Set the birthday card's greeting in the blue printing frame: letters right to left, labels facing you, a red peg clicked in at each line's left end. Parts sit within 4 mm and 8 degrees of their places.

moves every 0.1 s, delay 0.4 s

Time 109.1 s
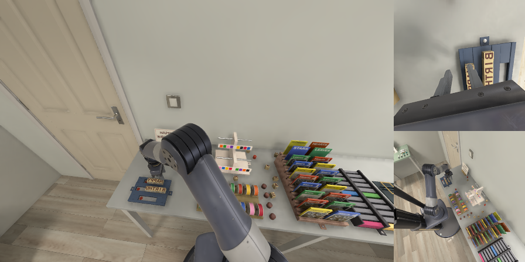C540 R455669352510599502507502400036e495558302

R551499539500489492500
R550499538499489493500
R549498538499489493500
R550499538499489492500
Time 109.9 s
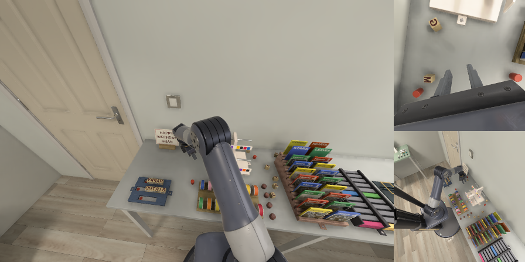C540 R498668387530595507540495409036e510563319

R515499510499497498500
R506499503
hold
hold
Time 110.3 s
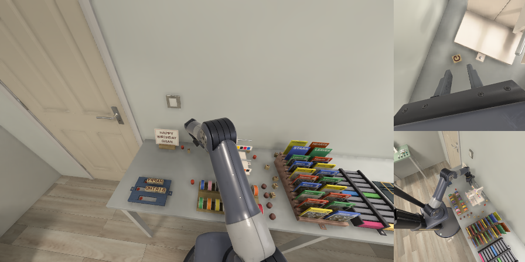C540 R517668401539592510552487415036e517569327

R504507500501498500500
R508516501501497500500
R510520501
R510519501500499500500
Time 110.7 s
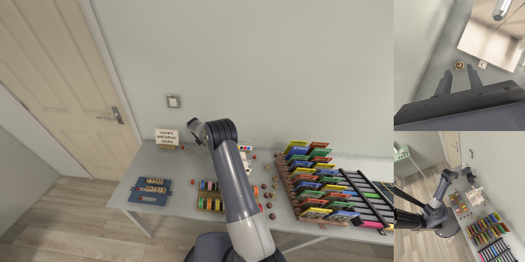C540 R519668403539591509553486416036e518571328

R508514501
R505508500
R502503499
hold
